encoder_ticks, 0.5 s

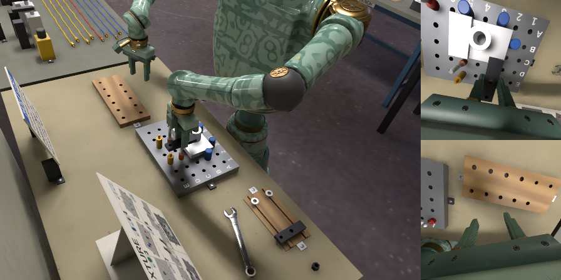R joints 17 67 -36 128 95 -109 -112, 304 -323 998, 1 0 -100, 26 -97 0, 56. L joints 84 13 -112 94 -123 81 -128, 391 26 975, 0 1 -100, 18 98 1, 27. Torso joints 472. Base. Camera 871 563 1681, -54 -47 -69, -72 68 10
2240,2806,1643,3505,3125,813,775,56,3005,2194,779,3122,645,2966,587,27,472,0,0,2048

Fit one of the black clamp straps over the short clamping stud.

2239,2806,1643,3505,3125,813,775,56,2997,2190,775,3118,640,2961,592,15,472,0,0,2048
